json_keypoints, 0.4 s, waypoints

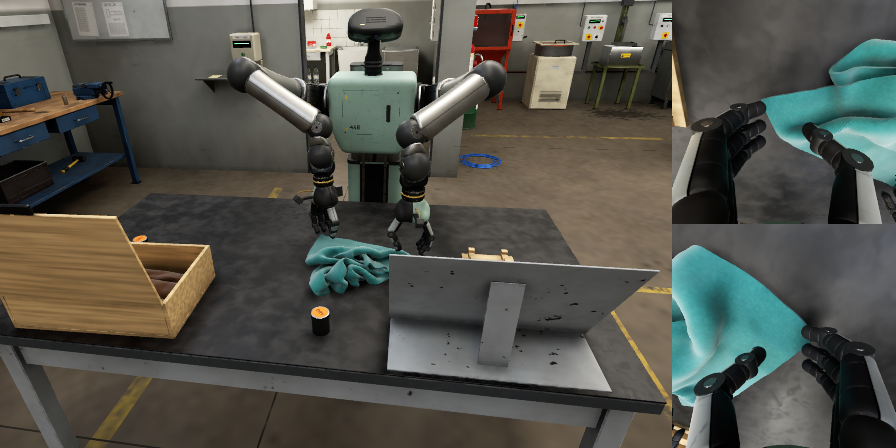R 494 -97 43, 8 6 -99, -80 -59 -10, 41, tips 0 -30 144, 23 28 147, 0 28 147, -23 28 147. L 591 151 61, -1 0 -100, 14 -99 0, 42, tips 0 31 145, 23 -29 146, 0 -29 147, -23 -29 146. Base. Camera 1628 130 666, -87 -15 -46, -16 99 -3
{"right": {"points": [484.5, -104.6, 162.8, 518.3, -79.1, 46.4, 469.6, -115.3, 40.3], "thumb": [0.0, -30.2, 144.4], "index": [23.0, 28.3, 146.8], "middle": [0.0, 28.4, 146.9], "ring": [-23.0, 28.5, 146.9]}, "left": {"points": [592.7, 151.3, 180.6, 595.3, 120.4, 60.7, 586.6, 181.3, 60.6], "thumb": [0.0, 30.6, 144.9], "index": [23.0, -28.8, 146.3], "middle": [0.0, -28.6, 146.5], "ring": [-23.0, -28.7, 146.4]}, "base": [0.0, 0.0, 0.000]}

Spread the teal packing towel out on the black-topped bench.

{"right": {"points": [490.0, -101.2, 151.0, 516.2, -81.8, 31.4, 465.7, -118.0, 30.6], "thumb": [0.0, -30.1, 144.3], "index": [23.0, 29.2, 146.8], "middle": [0.0, 28.7, 146.9], "ring": [-23.0, 29.2, 146.8]}, "left": {"points": [595.5, 146.6, 158.3, 589.1, 115.7, 38.4, 598.8, 176.5, 38.1], "thumb": [0.0, 30.3, 144.9], "index": [23.0, -28.4, 146.3], "middle": [0.0, -28.2, 146.5], "ring": [-23.0, -28.3, 146.3]}, "base": [0.0, -0.2, 0.000]}
